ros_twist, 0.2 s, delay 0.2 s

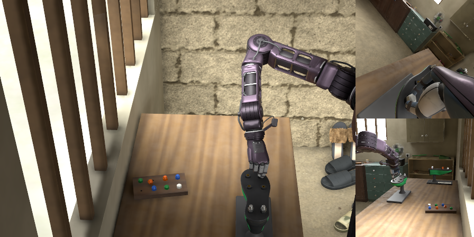R 416 -165 167, -1 0 -100, 41 91 -1, 3, tips 13 27 103, 13 50 105, 6 37 54, -8 34 49, -18 33 44. Base. Camera 1427 903 1451, -44 -68 -59, -83 56 -3

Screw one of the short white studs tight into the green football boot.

twist: {linear: {x: 0.000, y: -0.002, z: 0.000}, angular: {x: -0.01, y: 0.02, z: -1.64}}
gripper: {position: 0.000}
thumb: {thumb_x: 0.000, thumb_y: 0.000, thumb_z: 0.000}
index: {index_x: 0.000, index_y: 0.000, index_z: 0.000}
middle: {middle_x: 0.000, middle_y: 0.000, middle_z: 0.000}
ring: {ring_x: 0.000, ring_y: 0.000, ring_z: 0.000}
little: {little_x: 0.000, little_y: 0.000, little_z: 0.000}
cmd_vel: {linear: {x: 0.000, y: 0.000}, angular: {z: 0.00}}
